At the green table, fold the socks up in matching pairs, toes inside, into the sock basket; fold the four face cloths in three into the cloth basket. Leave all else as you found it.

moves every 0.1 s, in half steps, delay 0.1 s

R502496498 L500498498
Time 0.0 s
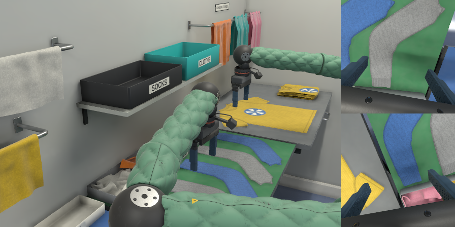C520 R578628628500600500444500417110e704590622 L525633497500600500444500417110e488597378

R502496496 L500498496
B500499500
R500496494 L501498492 B501497501
R501496492 L501498492 B501496501
R501498490 L499498492 B501495501
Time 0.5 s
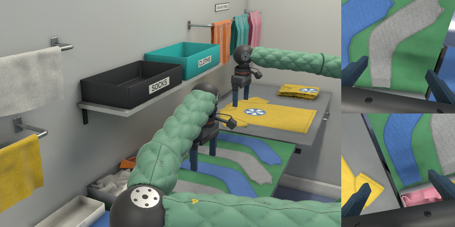C520 R578627628500600500444500417110e704590622 L525633497500600500444500417110e488597378

R503496488 L497496490 B502494502
R501496484500502500500 L497496486500502500500 B502492503
R501496482 L497498484 B502491503
R503496482 L499498484 B503490503
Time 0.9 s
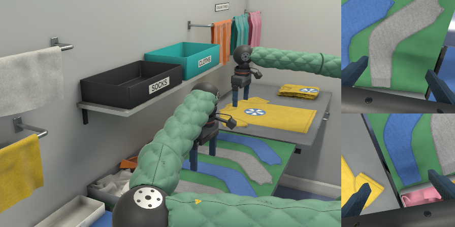C520 R578628628500600500444500417110e704590625 L525633497500600500444500417110e490597378

R503496482 L497496484 B503489503
R502498480500502500500 L495498482500502500500 B503488503
R502498476 L496498480 B504488503
R502496476 L496498478 B504487504
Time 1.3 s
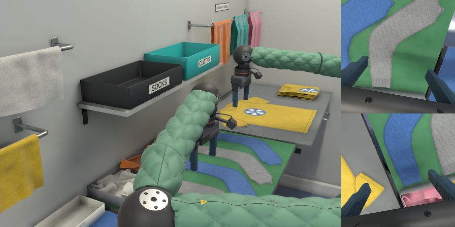C520 R578628628500600500444500417110e704590630 L525633497500600499444500417110e492598378

R502496476500502500500 L494498478502502500500 B504486504
R504496474 L494498476 B504485505
R504496474500502500500 L496496478500502500500 B504484504
R502496472 L494496476 B504483505
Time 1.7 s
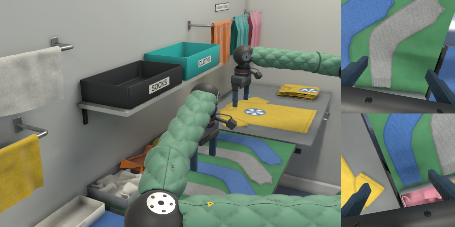C520 R578628628500600500444500417110e703590636 L525633497500600500444500417110e495599376

R504496472500502500500 L494498476500502500500 B505483505
R504496470500502500500 L494498474500502500500 B505484505
R502496470e488492499 L494498472500502500500 B505483505
R502496470500502500500 L494498474500502500500 B504483505
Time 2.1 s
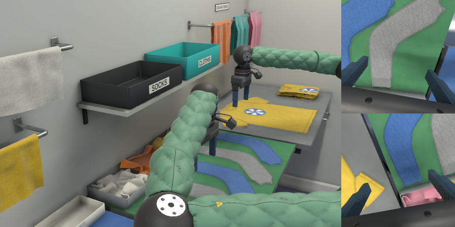C520 R578628628500600500444500417110e703590643 L525633497500600500444500417110e499600376

R504496472 L494498474500502500500 B504483505
R504496474500502500500 L496496476500502500500 B505483505
R502496472 L494496474500502500500 B505483505
R502498474500502500500 L492498479e505502486 B504484504
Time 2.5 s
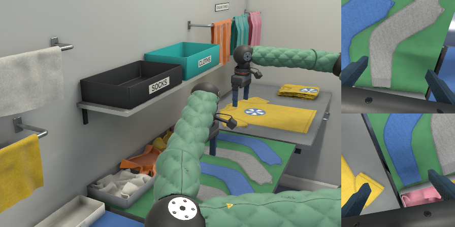C520 R578627629500600500444500417110e702589650 L525633497500600500444500417110e504600375

R504496472 L494498474500502500500e507498481 B504484504
R504494474500502500500 L496496476e505504486 B504485505
R504496474 L496498476500502500500e505506486 B504485505
R502498474500502500500 L494500478e505506484 B504486504
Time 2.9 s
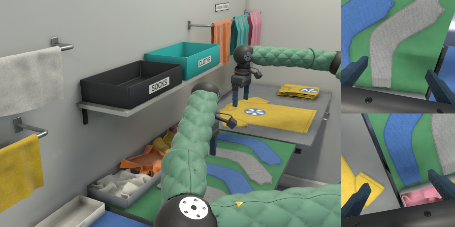C520 R578627629500600500444500417110e700588657 L525633497500600500444500417110e508600375

R502498478 L494498480e503510490 B504487503
R502496478500502500500 L496498480500502500500e503510488 B504487504
R502496480 L497498482 B503488504
R503498482 L497498484 B503489503
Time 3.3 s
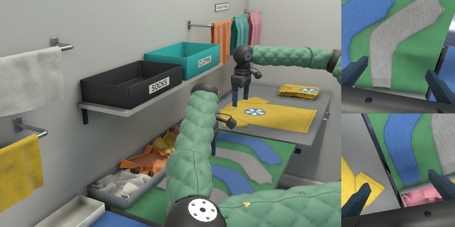C520 R578628629500600500444500417110e699588663 L525633497500600500444500417110e512601374

R503496482 L499496484 B502491502
R501496484500502500500 L499498486 B502492503
R501496486 L497498488500502500500 B502493502
R501496488 L497498490 B502494502
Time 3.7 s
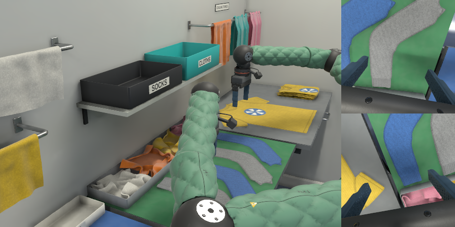C520 R578628629500600500444500417110e698587667 L525633497500600500445500417110e515601374

R503498492 L499498492 B501495501
B501496501
R502496494
L500498496
